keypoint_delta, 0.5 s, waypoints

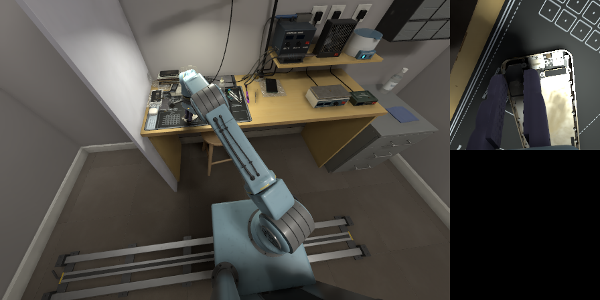R -206 582 617, -21 94 -25, -75 0 66, 17. Base. Camera 612, 0 83 56, 100 0 0

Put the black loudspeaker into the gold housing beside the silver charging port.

R499506499497501503504501497 B500500500
